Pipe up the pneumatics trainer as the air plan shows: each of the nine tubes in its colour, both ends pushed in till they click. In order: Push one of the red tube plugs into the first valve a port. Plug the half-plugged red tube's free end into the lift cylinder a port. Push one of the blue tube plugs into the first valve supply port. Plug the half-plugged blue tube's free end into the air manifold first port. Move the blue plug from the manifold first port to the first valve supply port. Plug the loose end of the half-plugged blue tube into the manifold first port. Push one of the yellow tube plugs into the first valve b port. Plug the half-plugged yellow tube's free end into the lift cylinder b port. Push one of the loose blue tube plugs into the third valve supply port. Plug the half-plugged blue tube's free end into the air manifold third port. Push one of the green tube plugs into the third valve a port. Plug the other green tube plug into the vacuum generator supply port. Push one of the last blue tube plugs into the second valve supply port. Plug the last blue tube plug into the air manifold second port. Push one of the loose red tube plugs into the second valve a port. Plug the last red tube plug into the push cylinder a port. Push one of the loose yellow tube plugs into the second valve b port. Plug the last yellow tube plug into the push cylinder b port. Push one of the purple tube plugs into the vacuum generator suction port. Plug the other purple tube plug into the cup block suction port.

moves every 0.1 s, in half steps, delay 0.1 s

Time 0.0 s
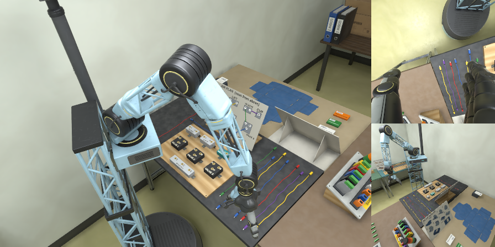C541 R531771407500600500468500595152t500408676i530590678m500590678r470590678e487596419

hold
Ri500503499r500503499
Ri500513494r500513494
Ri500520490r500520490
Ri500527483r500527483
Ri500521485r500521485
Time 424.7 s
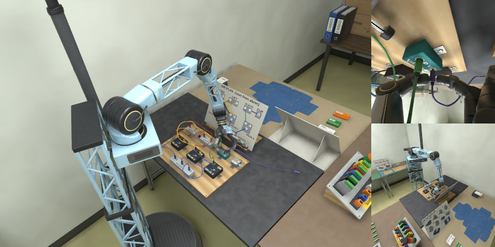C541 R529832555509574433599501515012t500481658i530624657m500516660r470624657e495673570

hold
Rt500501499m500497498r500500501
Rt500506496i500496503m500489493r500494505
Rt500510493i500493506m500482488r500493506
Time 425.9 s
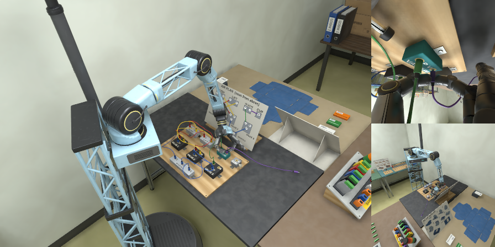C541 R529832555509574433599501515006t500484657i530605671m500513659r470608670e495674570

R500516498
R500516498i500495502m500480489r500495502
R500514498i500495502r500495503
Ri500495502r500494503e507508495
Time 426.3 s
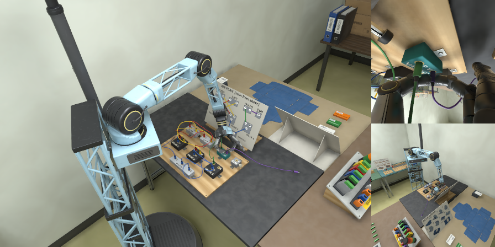C541 R529833555509574433599501515006t500484657i530598675m500513659r470600674e495675570

hold
hold
hold
R500508498t500510494i500502499m500482490r500501499
Rt500504497i500514493m500491495r500513493
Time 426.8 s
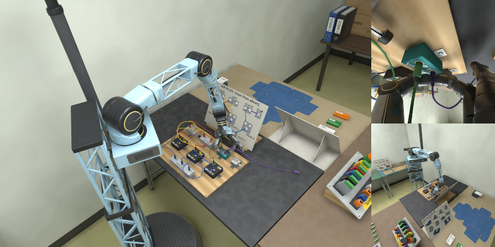C541 R529833555509574433599500515006t500484657i530595676m500513659r470596676e495675569

R500506498t500498500i500522487m500502500r500517490
Rt500496501i500519488m500506501r500521487
R498502498t500495502i500516489m500507502r500517488
R500500498i500511492m500506502r500512490
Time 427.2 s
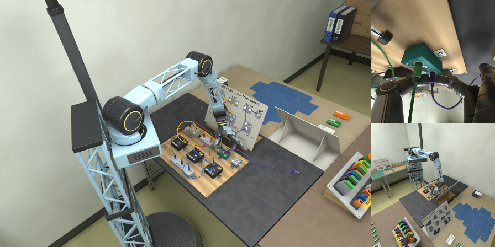C541 R529834555509574433599501514012t500481657i530616664m500516659r470616664e495675569

R500490500m500502501
R500480502502500500500t500499500r500503497
R499460504508500502500t500501500r500505496
R499444504513500505500t500501500m500499500
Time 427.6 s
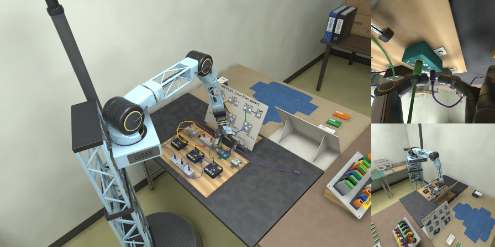C541 R529831555509575434599501515018t500478658i530624658m500520660r470621660e496670568

R501432506525502509500r500503497
R501430506534504513500
R501434504542506514500
R499446506551506518500e552392400
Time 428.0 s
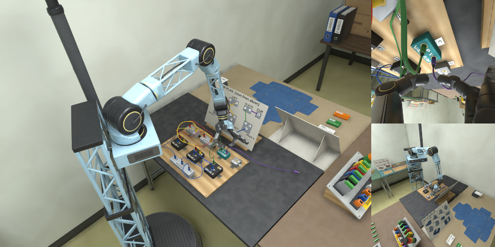C541 R529818557504586450599504514017t500479658i530624658m500519660r470625657e503647557

R501458504555506521500e554410390
R506470501550504518500e557438387
R511480498544504515500e559464385
R510486500540506514500e560480379
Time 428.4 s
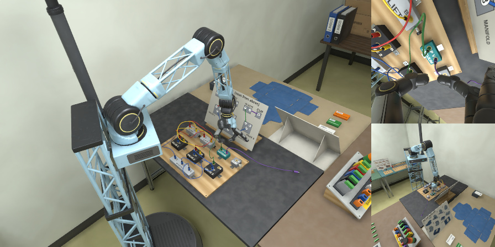C541 R529810559492598482598511515016t500479658i530624658m500519660r470625657e512633536

R517484497542518502500e552480378
R525482495545534490500e542474380
R542486484548546483500
R560498475547548479500
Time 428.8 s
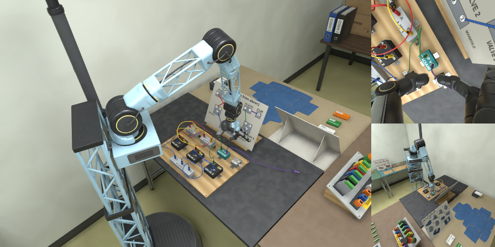C541 R532807559492599508600508506016t500479658i530624658m500519660r470625657e519629520

R580508465545550476500
R591512461542550473500
R598514456536552470500
R605516453529552467500
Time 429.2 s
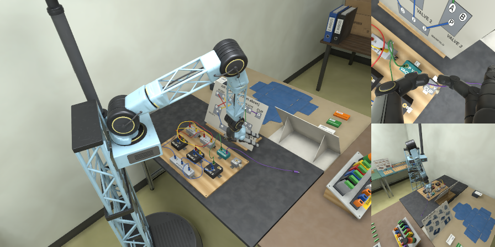C541 R551807552520590538594493468016t500479658i530624658m500519660r470625657e529636490

R609520452517554467500
R611524452508554467500
R609528452502554468500
R610532450500556469500
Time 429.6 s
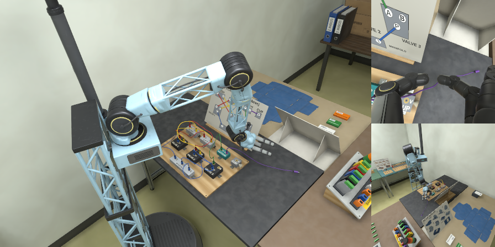C541 R574811542552578534573479435016t500479658i530624658m500519660r470625657e532646492

R608536450501560472500
R605540451503564474500
R599542452506566479500
R592544455511566484500
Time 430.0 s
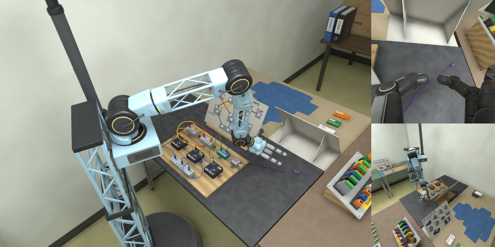C541 R594817533572568512541472413016t500479658i530624658m500519660r470625657e533658499

R586546458512566488500
R581550461514566492500
R572552467511560496500
R563556471511552498500
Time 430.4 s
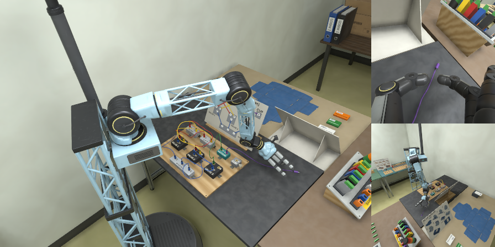C541 R614827522576562480490480403016t500479658i530624658m500519660r470625657e533679503

R547556477508540500500
R534556482506528501500
R520544490504516501500
R511532494
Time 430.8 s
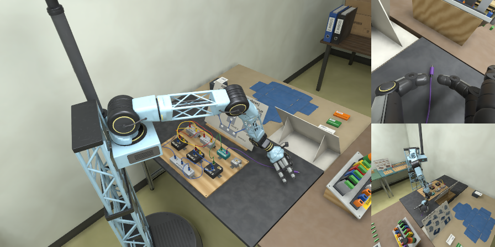C541 R623836518569564465467485407016t500479658i530623658m500519660r470625657e532692504

R505516497500502498500
hold
R500500500500500500500
hold
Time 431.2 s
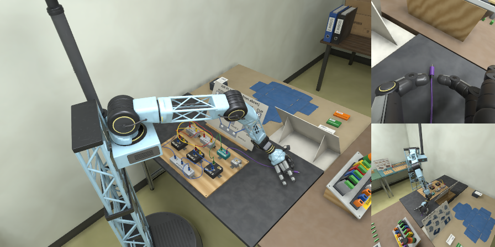C541 R624841517568563463464485408016t500479658i530623658m500519660r470625657e531698504

hold
R502500498
R504502499
R509502498
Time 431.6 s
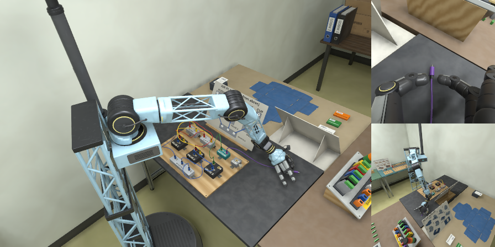C541 R625841517568564463464485408016t500479658i530624658m500519660r470625657e531698504

R509502496
R509502496
R507504495
R507504497
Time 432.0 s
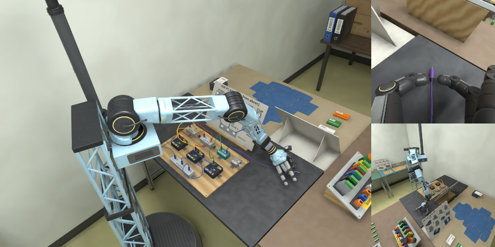C541 R626841516568564463464485408016t500479658i530623658m500519660r470625657e531700504

R507504497
R507504497
R505506497
R502508498
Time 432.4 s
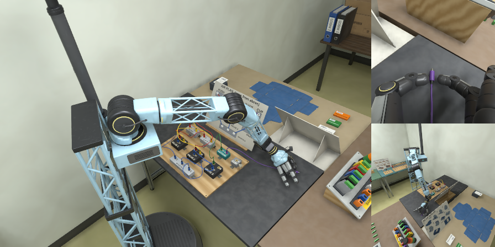C541 R628842516568564463464485408016t500479658i530623658m500519660r470625657e531701503

R502508498
R502508498
R500510500
R500510500
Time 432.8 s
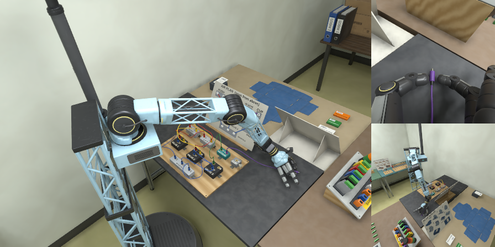C541 R629844515568564463464486408016t500479657i530623658m500519660r470625657e530704503

R500500500
hold
Rt500498501
Rt500499501
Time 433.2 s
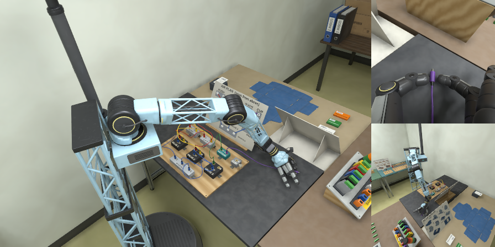C541 R629844515568564464464486408016t500479658i530624658m500519660r470625657e530703503

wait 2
Rm500499500
R498500500t500504500m500495500
Rt500505500
Rm500495500
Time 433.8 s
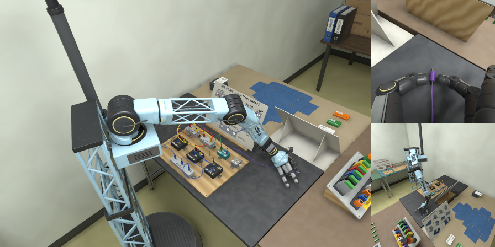C541 R628844515568564463464486408012t500481658i530624658m500516660r470625657e530703503

Rt500504500m500495500
Rt500504500m500495500
Rt500499500m500499499
Rt500503497i500499501m500492495r500496503
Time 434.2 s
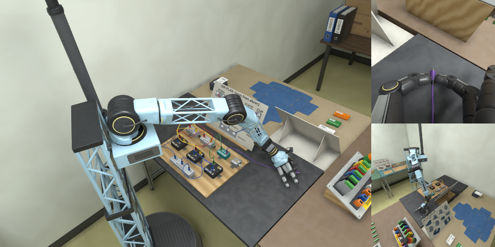C541 R628844515568564463464485408005t500484659i530624658m500513661r470625657e530703503

Rt500507495i500495504m500486491r500493506
Rt500511493i500492507m500482489r500493506
Ri500492507m500483489r500492506
R500494500i500492506r500492506
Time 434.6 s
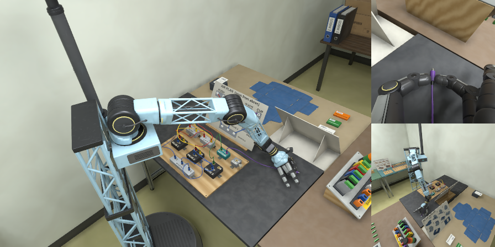C541 R628844515568564463464485408005t500484658i530618663m500512660r470620661e530703503

R500484500t500512493i500492505m500481488r500492506
R500468502497498504500t500513492m500479487r500492505
R498450502490492510500t500511493i500499500m500482489r500492505
R483436505482484521500t500510494m500483490r500492505
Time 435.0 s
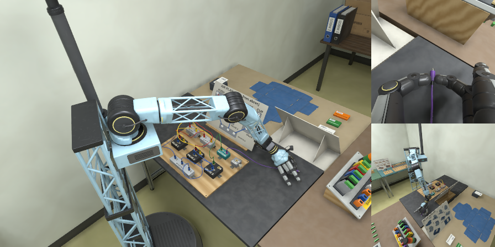C541 R628839516567564463465483408005t500484658i530604673m500512660r470610668e531700503

R466428510474476530500t500512493m500481489r500492505
R452422515466470536500t500513492m500480487r500492505
R444418518463466542500m500479487r500492504
R440420517463466546500r500494503
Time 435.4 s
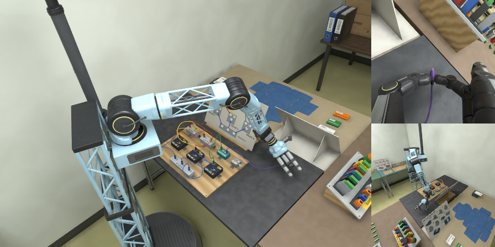C541 R620825518560570461489460409005t500484658i530602674m500512661r470601674e533681504

R436424516463466546500r500496502
R431434519463468546500r500497501
R426444524464468548500
R417458527466468550500
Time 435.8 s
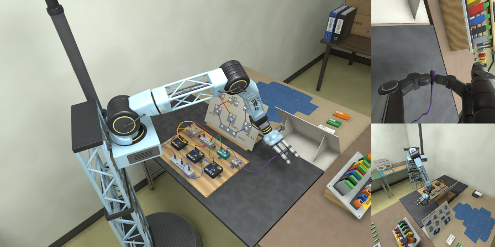C541 R604809522546577455531439427005t500484658i530602674m500512661r470594676e531658507

R409468527467470553500
R398482531469472555500
R389494536472472558500
R385506537476472559500
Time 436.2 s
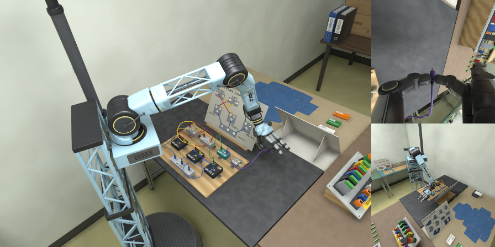C541 R586804527530579447563442448005t500484658i530602674m500512661r470594676e530654509

R383516536478470559500
R385530537481468557500
R387542535483466558500
R398554533483466554500
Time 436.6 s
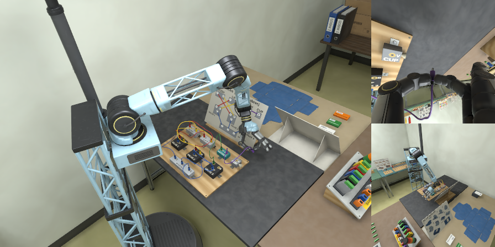C541 R562808534511579440591467473005t500484658i530602674m500512661r470594676e530658513

R411566528487468548500
R433568522491476537500
R455562514495484526500
R476548506497492514500
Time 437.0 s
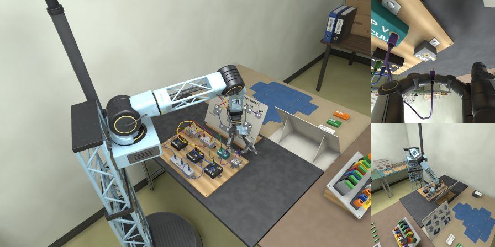C541 R545821540500576434600495495005t500484658i530602674m500512661r470594676e529673519

R489534502498496508500t500514492m500478486
R498518502
hold
hold
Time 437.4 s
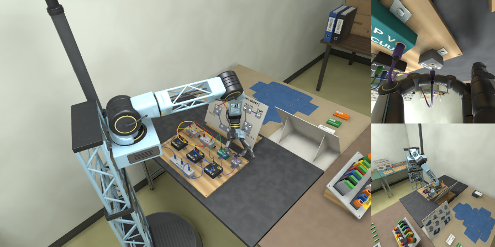C541 R543828540498575433600501498004t500484659i530602674m500512661r470594676e528682521

hold
Rt500512493i500506496m500480488
Rt500510494i500505497m500485491r500499501
Rt500507496m500488494
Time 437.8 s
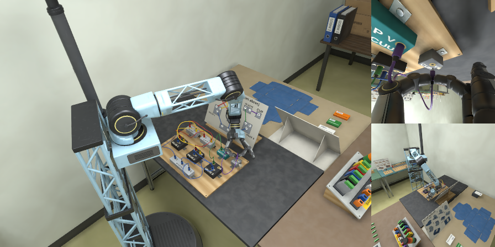C541 R543827540498575434600501498004t500484659i530602674m500512661r470594676e528682521

Ri500505497r500499500
Rm500488493
Rt500508496i500503498r500501499
hold
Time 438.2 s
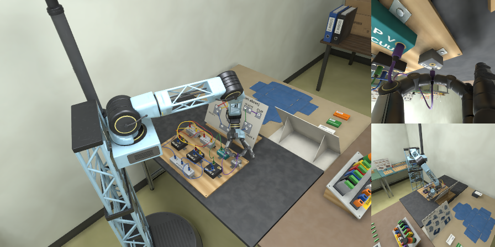C541 R543827540498575434600501498004t500484659i530606671m500512661r470593677e528682521

R500502500
R500502502
R498504502
hold
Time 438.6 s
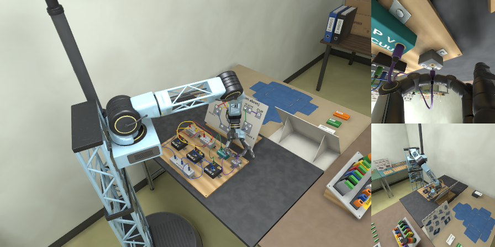C541 R543828540498575434600501498004t500484659i530605672m500512661r470594676e528682521

R498506500
R500510500
R500512500
R500510500t500509495m500486492
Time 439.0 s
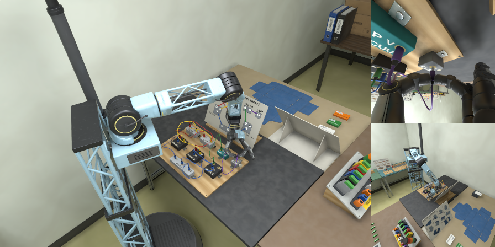C541 R543830540498575434600501498004t500484659i530605672m500512661r470594676e528684522

R500506500t500510494m500484490
R500506500t500512493m500482489
R500506500t500513492m500480487
R500506500t500514491m500478486
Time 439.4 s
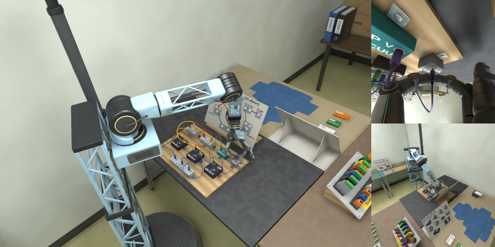C541 R543830541498575434600501498004t500484659i530605672m500512661r470594676e527684522

R500508500m500477485
Rt500515491
R500510500
R500512500
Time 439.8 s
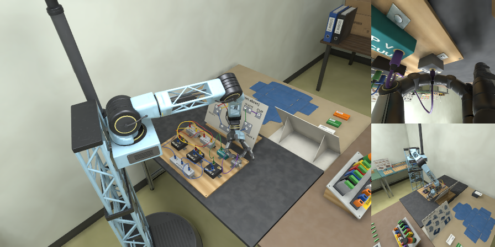C541 R543831541498575434600501498004t500484659i530605672m500512661r470594676e527685522

hold
hold
R498506498
hold
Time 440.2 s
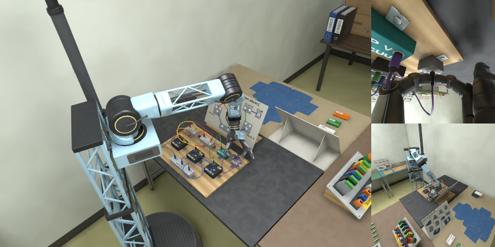C541 R543832541498575434600501498004t500484659i530605672m500512661r470594676e527686522

Ri500503498
R498504498t500511493i500505496m500483489r500507497
R498502498t500504497i500514490m500494495r500520489
R500500498t500498499m500504499r500523486
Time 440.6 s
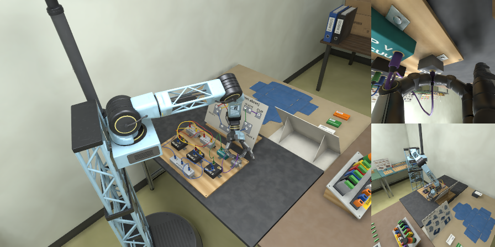C541 R543832541498575434600501498004t500484659i530608670m500512661r470602673e527685522

R500498498t500497499m500505499r500519487
R500496498t500496499i500505496m500506499r500514490
R501498496i500505496m500503500r500508494
R499500494498502498500t500497500i500505496
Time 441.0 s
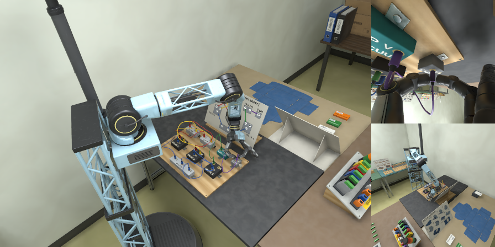C541 R543831540498575434600501498012t500481658i530618663m500517660r470623659e527685522

R500500492i500505496r500501499
R500500492t500499500i500504496
R501500494t500501500i500503497
Ri500503497
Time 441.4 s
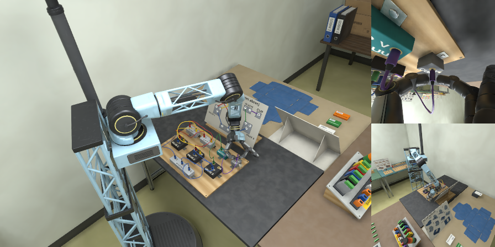C541 R543831539498574433600500497014t500479657i530622660m500517660r470625657e528685521

Ri500505496
hold
Ri500503497
R500500498t500501500m500499500
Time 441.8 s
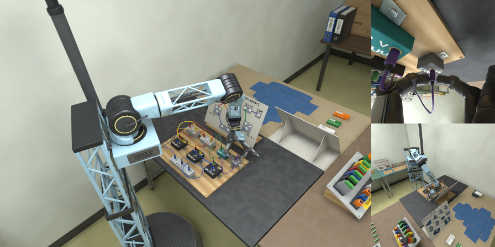C541 R543831539498574433600500497014t500480658i530625657m500517660r470625657e528685521

Rt500505500m500495500
hold
Rt500499500m500495500
Rt500503498i500498502m500494497r500498502
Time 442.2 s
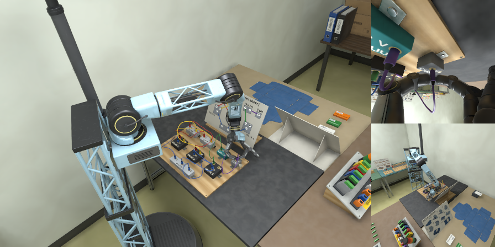C541 R543831538498574433600500497009t500483658i530625656m500515660r470625657e528685521

Rt500509495i500493506m500486492r500493506
Rt500514492i500493506m500480487r500493506
Rt500513493i500492506r500492506
R500502500t500513493i500492506r500492506
